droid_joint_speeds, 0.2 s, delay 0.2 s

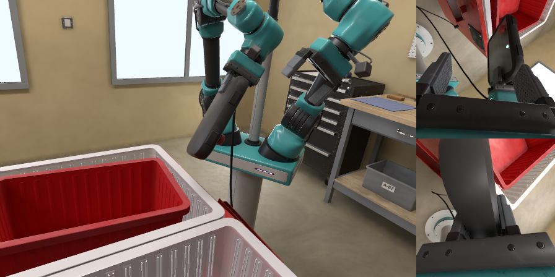R joints -40 33 80 130 -69 -159, 569 89 433, 53 -21 -82, 40 -79 47, 34. L joints -6 11 87 11 63 -145, 581 275 486, 32 -51 -80, 48 -64 60, 94. Camera 1297 385 618, -83 -40 -38, -46 88 8

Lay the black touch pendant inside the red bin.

[0.28, 0.09, -0.34, 0.40, -0.08, 0.69, 1.00, 0.00, -0.05, 0.06, -0.05, -0.01, -0.01, 0.00]
